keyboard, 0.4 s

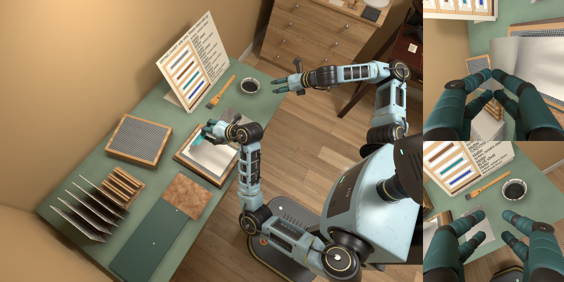R 314 802 679, -53 74 41, 80 29 52, 24, tips 18 -20 131, 19 20 131, -19 20 131, -19 -20 131. L 16 818 454, -59 70 40, 58 71 -39, 0, tips 18 5 133, 19 -10 133, -19 -7 132, -19 8 133. Base. Camera 1853, 3 89 45, 100 -4 0

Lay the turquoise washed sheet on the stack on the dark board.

L> d40 f51 s26 i1 j2
